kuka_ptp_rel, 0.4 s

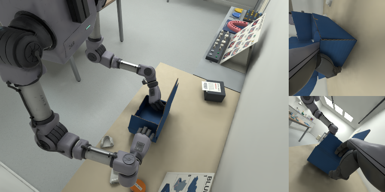R joints 0 15 91 88 -88 -88, 374 -140 114, 2 58 -81, 2 81 58, 59, tips 15 10 124, 24 84 125, 5 84 125, -14 84 121, -36 85 110. L joints -12 -5 97 43 -57 -125, 414 134 21, 66 -1 -75, 5 100 3, 8, tips 15 -37 123, 22 -59 124, 5 -60 124, -12 -58 122, -30 -59 109. Torso joints 651. Base. Camera 479 -512 944, -16 59 -79, 96 29 3

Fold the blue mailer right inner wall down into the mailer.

R: PTP_REL {A1 0.11, A2 -9.45, A3 0.88, A4 -13.30, A5 -0.69, A6 0.90}
R: GRIP(70.7)
R: SET_thumb({thumb_x -0.1, thumb_y -3.4, thumb_z 0.0})
R: SET_index({index_x 0.5, index_y 4.2, index_z 0.0})
R: SET_middle({middle_x 0.0, middle_y 5.8, middle_z 0.3})
R: SET_ring({ring_x -0.5, ring_y 4.5, ring_z 0.0})
R: SET_little({little_x -0.6, little_y 2.6, little_z 0.0})
L: PTP_REL {A1 -0.01, A2 0.17, A3 0.06, A4 0.08, A5 -0.02, A6 0.06}
L: GRIP(14.1)
L: SET_thumb({thumb_x -0.1, thumb_y 4.7, thumb_z 0.8})
L: SET_index({index_x 0.0, index_y -1.0, index_z 0.2})
L: SET_middle({middle_x 0.0, middle_y -1.7, middle_z 0.9})
